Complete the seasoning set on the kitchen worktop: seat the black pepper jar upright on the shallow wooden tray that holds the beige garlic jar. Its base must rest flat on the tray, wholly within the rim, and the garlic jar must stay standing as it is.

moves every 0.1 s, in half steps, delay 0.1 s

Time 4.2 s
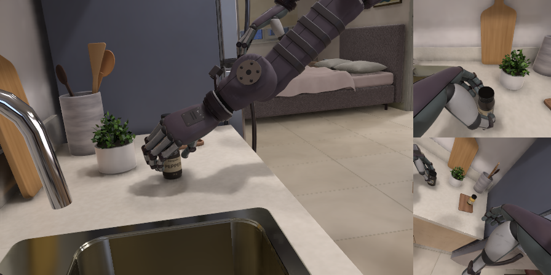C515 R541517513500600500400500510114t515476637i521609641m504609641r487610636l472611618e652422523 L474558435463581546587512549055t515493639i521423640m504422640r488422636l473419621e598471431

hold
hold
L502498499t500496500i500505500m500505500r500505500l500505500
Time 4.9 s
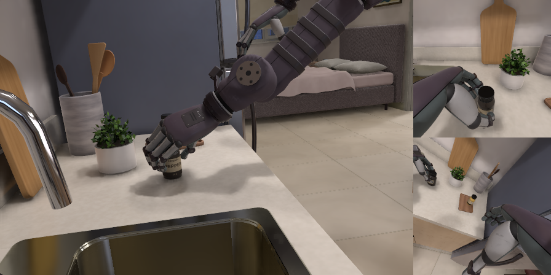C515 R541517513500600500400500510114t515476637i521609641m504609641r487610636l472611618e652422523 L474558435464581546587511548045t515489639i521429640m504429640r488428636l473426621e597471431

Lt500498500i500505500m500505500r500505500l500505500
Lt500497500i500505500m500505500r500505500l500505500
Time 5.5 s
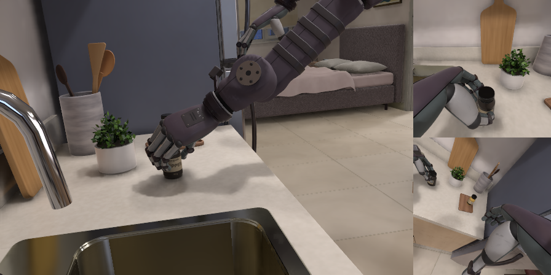C515 R541517513500600500400500510114t515476637i521609641m504609641r487610636l472611618e652422523 L474558435464581546587512549039t515488640i521433641m504436641r488438636l473436621e597471431

Lt501487498i500507498m500501499
L503496501t501485498i499508498m500503499
L503488501t501487498m500504499
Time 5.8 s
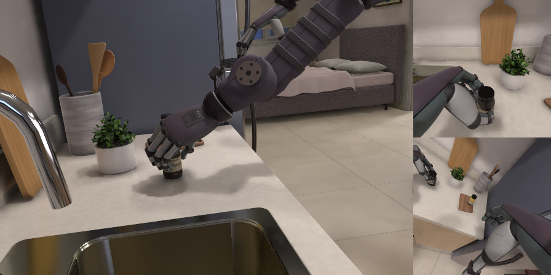C515 R541517513500600500400500510114t515476637i521609641m504609641r487610636l472611618e652422523 L474558435464581546587511549037t515486639i521434640m504435640r488440636l473437621e597471431

L503476505t500487499i499509498m500505499r500501500l500501500
L503464517
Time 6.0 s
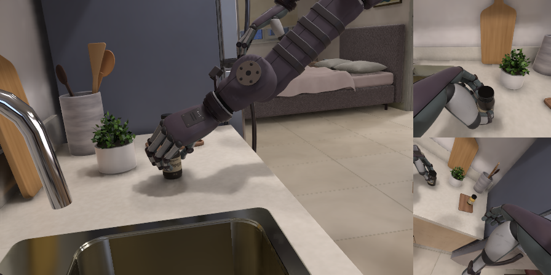C515 R541517513500600500400500510114t515476637i521609641m504609641r487610636l472611618e652422523 L474558435464581546587511549036t515485639i521434641m504435640r488440636l473438621e598471431

L503456528t501487498
L505458536
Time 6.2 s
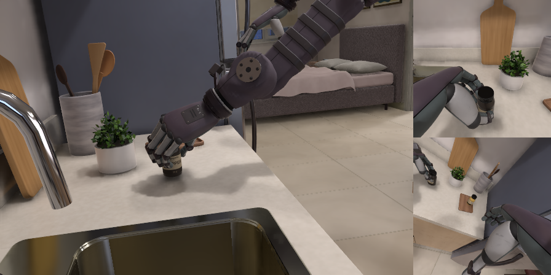C515 R541517513500600500400500510114t515476637i521609641m504609641r487610636l472611618e652422523 L474555437464581546587511549036t515486640i521434641m504435641r488441636l473438621e599469432

L506466534
L505478525
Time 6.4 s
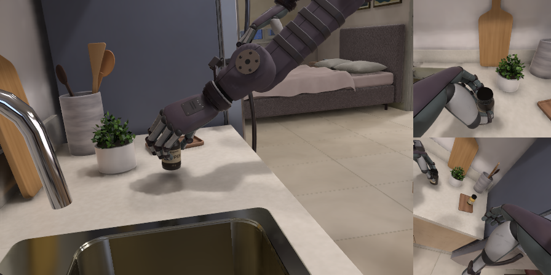C515 R541517513500600500400500510114t515476637i521609641m504609641r487610636l472611618e652422523 L475552440464581546587512548035t515485639i521435641m504435641r488441636l473438621e600468434

hold
hold
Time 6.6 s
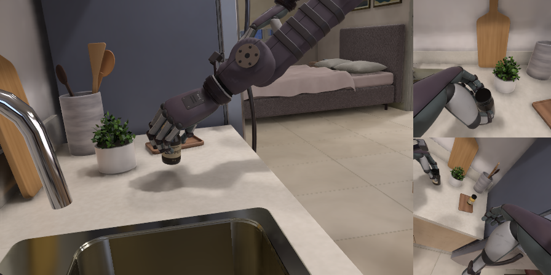C515 R541517513500600500400500510114t515476637i521609641m504609641r487610636l472611618e652422523 L475550442464581546587511549035t515485639i521435641m503435641r488441636l473438621e600467435

hold
hold
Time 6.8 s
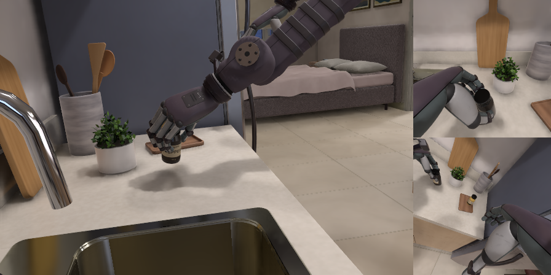C515 R541517513500600500400500510114t515476637i521609641m504609641r487610636l472611618e652422523 L475550442464581546587511549035t515485639i521435641m503435641r488441636l473438621e600467435

hold
L503496501m501506497
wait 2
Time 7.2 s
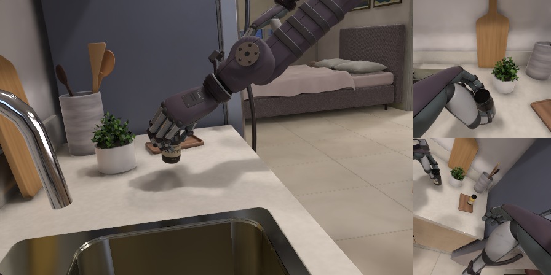C515 R541517513500600500400500510114t515476637i521609641m504609641r487610636l472611618e652422523 L475550442464581546587511549035t515485639i521435641m504435641r488441636l473438621e600467435

L503490517497500499500
L504482535496500498500
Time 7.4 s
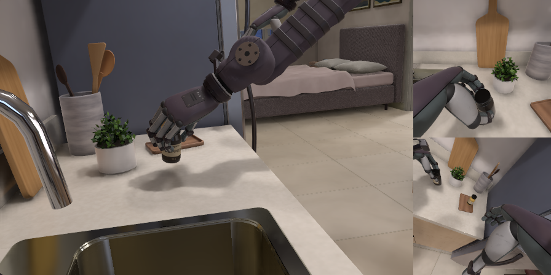C515 R541517513500600500400500510114t515476637i521609641m504609641r487610636l472611618e652422523 L475550442464581546587511549035t515485639i521435641m504435640r488441636l473438621e600467435

L508474565493500495500
L510470584489498493500
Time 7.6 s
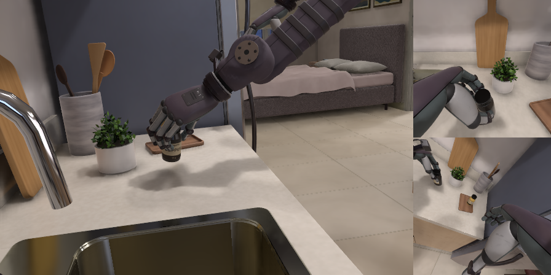C515 R541517513500600500400500510114t515476637i521609641m504609641r487610636l472611618e652422523 L475549445464582545587511548035t515485639i521435641m504435640r488441636l473438621e602467438

L513470609484498493500
L512472623483498491500e524528576
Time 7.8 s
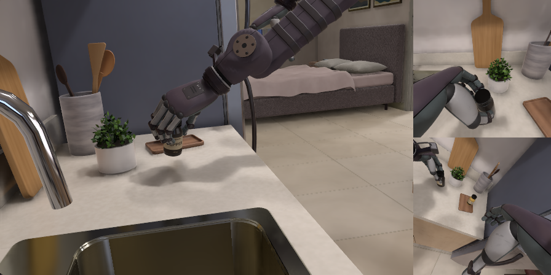C515 R541517513500600500400500510114t515476637i521609641m504609641r487610636l472611618e652422523 L476546452466584542587511548035t515485639i521435641m504435640r488441636l473438621e604468444

L514482631482498492500e518538571
L514488631482498490500e513548557
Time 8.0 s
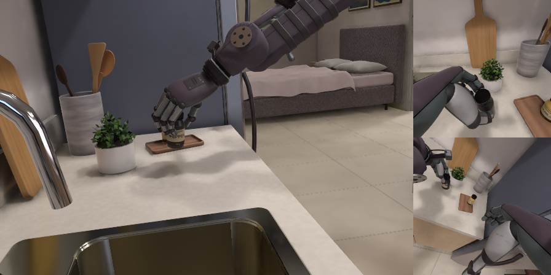C515 R541517513500600500400500510114t515476637i521609641m504609641r487610636l472611618e652422523 L477545462468587538587511548035t515485639i521435641m504435640r488441636l473438621e606470450

L513496629482498492500e505560548
L512502627483500491500e497578539
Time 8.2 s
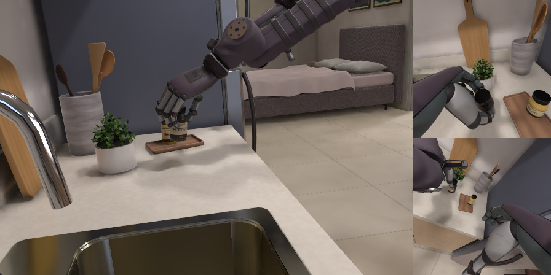C515 R541517513500600500400500510114t515476637i521609641m504609641r487610636l472611618e652422523 L477544469469589534587511548035t515485639i521435641m504435640r488441636l473438621e606472453

L512514616e492584530
L513524601494500497500
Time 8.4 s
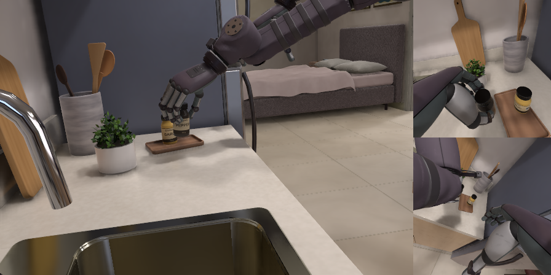C515 R541517513500600500400500510114t515476637i521609641m504609641r487610636l472611618e652422523 L478545482472592529587512548035t515485639i521435641m504435640r488441636l473438621e606480458

L512534579
L510540557
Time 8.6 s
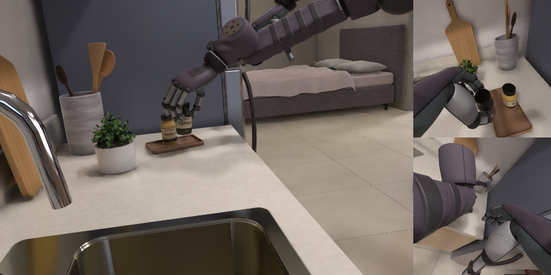C515 R541517513500600500400500510114t515476637i521609641m504609641r487610636l472611618e652422523 L479547490473592527587512548035t515485639i521435641m504435640r488441636l473438621e606487460

L506538534
L506534518
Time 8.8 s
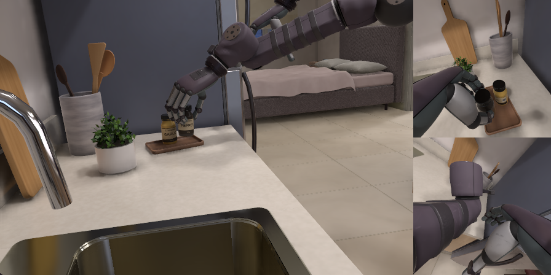C515 R541517513500600500400500510114t515476637i521609641m504609641r487610636l472611618e652422523 L480550495473593527587512548035t515485639i521435641m504435640r488441636l473438621e606492460

L504524507
L504516502
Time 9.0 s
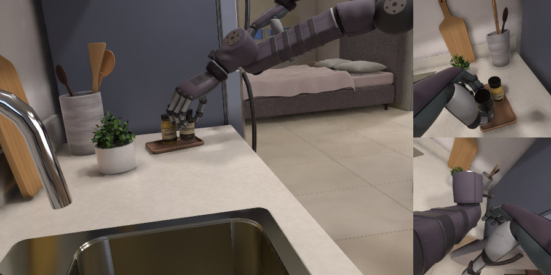C515 R541517513500600500400500510114t515476637i521609641m504609641r487610636l472611618e652422523 L480553497473592527587512548035t515485639i521435641m504435640r488441636l473438621e606494461

L503508498
hold
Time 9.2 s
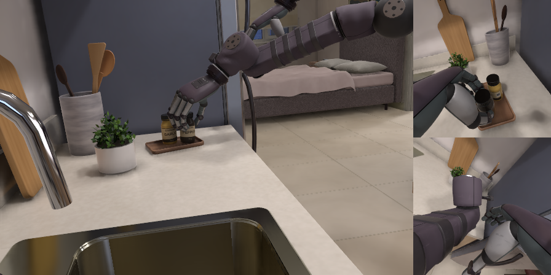C515 R541517513500600500400500510114t515476637i521609641m504609641r487610636l472611618e652422523 L480555497473592527587512548035t515485639i521435641m504435640r488441636l473438621e605495460

hold
hold
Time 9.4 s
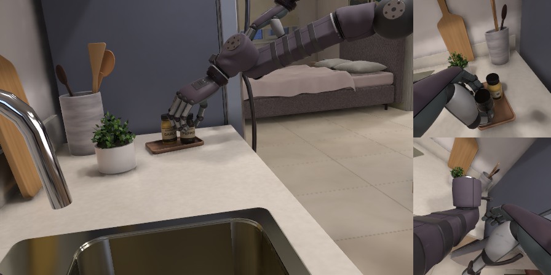C515 R541517513500600500400500510114t515476637i521609641m504609641r487610636l472611618e652422523 L480555497473592527587512548035t515485639i521435641m504435640r488441636l473438621e605495461

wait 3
L503498494
hold
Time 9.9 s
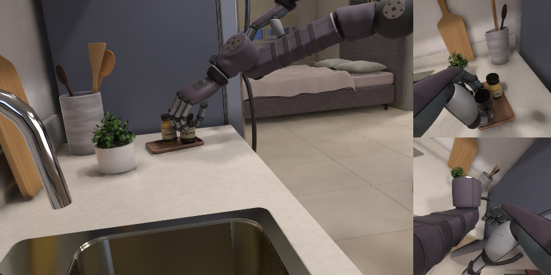C515 R541517513500600500400500510114t515476637i521609641m504609641r487610636l472611618e652422523 L480555497473592527587512548035t515485639i521435641m504435640r488441636l473438621e605495461

hold
hold
